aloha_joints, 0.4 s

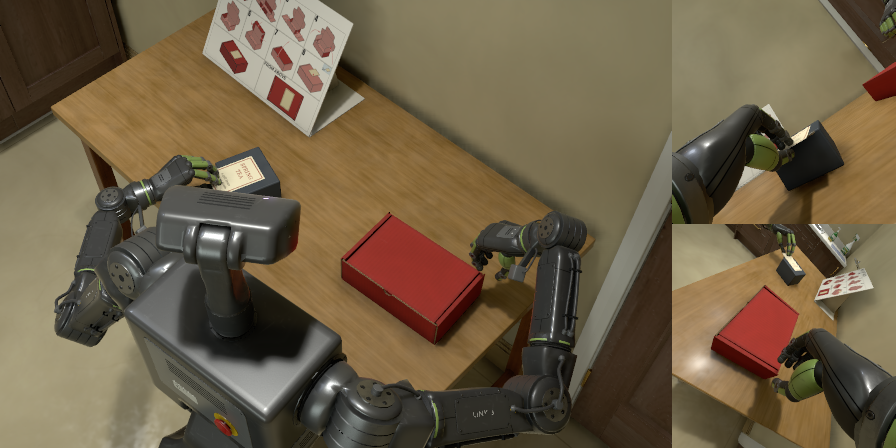R joints 58 34 -42 79 88 -89 -55, 525 -163 156, 0 0 -100, 5 100 0, 25, tips 14 27 124, 21 67 125, 4 67 125, -12 68 122, -27 70 109. L joints -18 30 38 84 128 -60 -93, 398 462 81, 74 -35 -58, -53 24 -82, 3, tips 15 -36 125, 21 -54 126, 4 -55 125, -12 -52 121, -28 -52 109. Torso joints 435. Base. Camera -356 -499 1497, 47 38 -80, 62 -79 -1
[-0.317, 0.532, 0.659, 1.474, 2.234, -1.048, -1.616, 0.03, 0.015, -0.036, 0.125, 0.021, -0.054, 0.126, 0.004, -0.055, 0.125, -0.012, -0.052, 0.121, -0.028, -0.052, 0.109, 1.012, 0.588, -0.730, 1.372, 1.535, -1.553, -0.952, 0.26, 0.014, 0.027, 0.124, 0.021, 0.067, 0.125, 0.004, 0.067, 0.125, -0.012, 0.068, 0.122, -0.027, 0.070, 0.109, 0.435, 0.000, 0.000, 0.000]

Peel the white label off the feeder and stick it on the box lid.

[-0.316, 0.532, 0.657, 1.473, 2.233, -1.047, -1.615, 0.00, 0.017, -0.055, 0.118, 0.020, -0.046, 0.121, 0.005, -0.047, 0.123, -0.012, -0.051, 0.121, -0.028, -0.050, 0.109, 1.013, 0.587, -0.730, 1.371, 1.535, -1.553, -0.953, 0.26, 0.014, 0.027, 0.125, 0.021, 0.067, 0.125, 0.004, 0.067, 0.125, -0.012, 0.067, 0.122, -0.027, 0.070, 0.109, 0.435, 0.000, 0.000, 0.000]
